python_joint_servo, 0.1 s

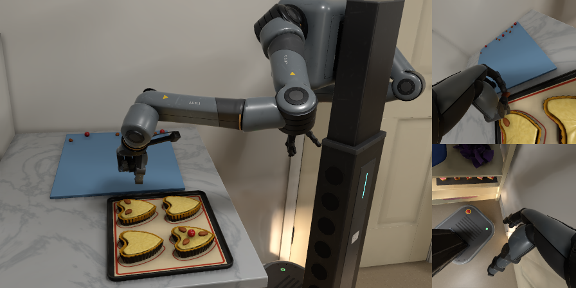R joints -55 11 -25 136 1 -76 1, 151 -183 782, -54 4 -84, 83 20 -52, 96, tips 17 -13 122, 29 106 123, 6 107 125, -18 107 121. L joints -49 38 43 111 90 -68 -58, 221 573 890, 0 0 -100, -92 38 0, 1, tips 17 -33 107, 25 -56 109, 6 -44 65, -13 -42 58. Torso joints 727. Base. Camera -616 1225 1432, 60 -70 -38, -75 -67 4
right.servo_j([-0.958, 0.191, -0.440, 2.366, 0.020, -1.320, 0.018])
right.gripper.move(0.096)
right.move_thumb(0.017, -0.013, 0.122)
right.move_index(0.029, 0.106, 0.123)
right.move_middle(0.006, 0.107, 0.125)
right.move_ring(-0.018, 0.107, 0.121)
left.servo_j([-0.854, 0.672, 0.743, 1.933, 1.568, -1.179, -1.008])
left.gripper.move(0.001)
left.move_thumb(0.017, -0.033, 0.107)
left.move_index(0.025, -0.056, 0.109)
left.move_middle(0.006, -0.044, 0.065)
left.move_ring(-0.013, -0.042, 0.058)
torso.move(0.727)
base.move(0.000, 0.000, 0.000)

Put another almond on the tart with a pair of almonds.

left.servo_j([-0.874, 0.668, 0.798, 1.831, 1.656, -1.267, -1.200])
left.gripper.move(0.000)
left.move_thumb(0.018, -0.036, 0.106)
left.move_index(0.025, -0.052, 0.107)
left.move_ring(-0.013, -0.041, 0.059)
